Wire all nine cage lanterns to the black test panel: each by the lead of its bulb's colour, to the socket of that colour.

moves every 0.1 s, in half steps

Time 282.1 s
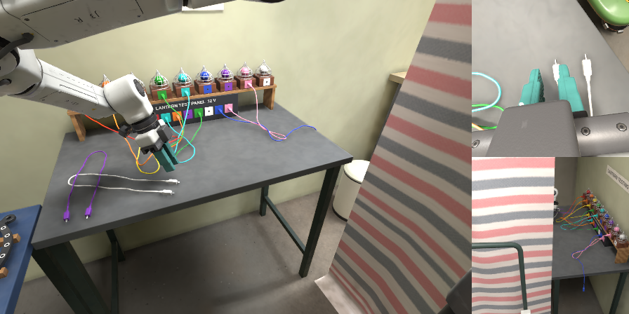C534 R455609396537593495488500401022e421510331

R492514490
R497504497500502502500
R500500500
hold
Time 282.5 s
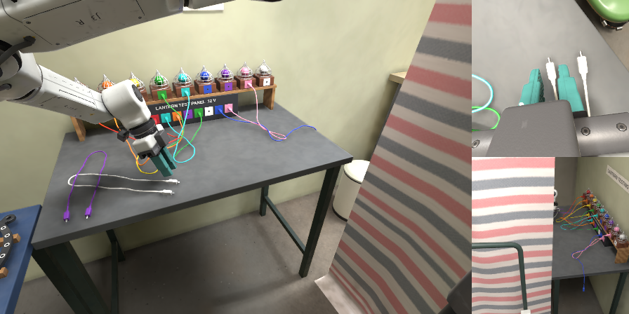C534 R454611395537593494486500401022e421511330

R500500500
R498510502
R498522502500498500500
R498532502
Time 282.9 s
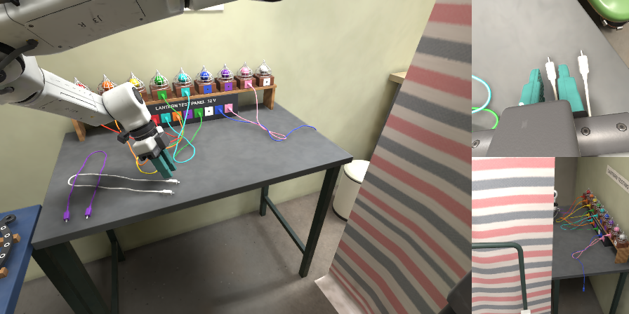C534 R453613395537593495486500401022e421513331

R496534501e511534498
R496528501e514536493
R500520502e512530492
hold
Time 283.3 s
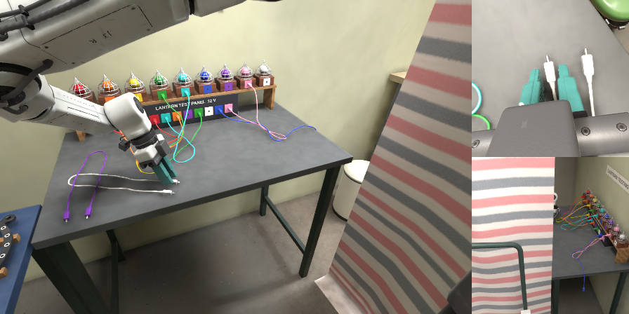C534 R453620396537593495487500401022e424520330

R500504500
hold
R500500500500500500478
hold
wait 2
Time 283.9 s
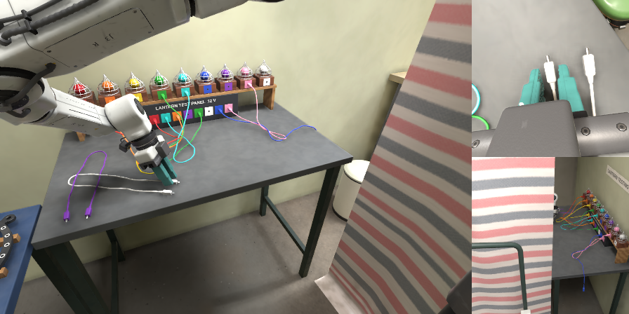C534 R453620396537593495487500401022e424520330

hold
hold
hold
hold
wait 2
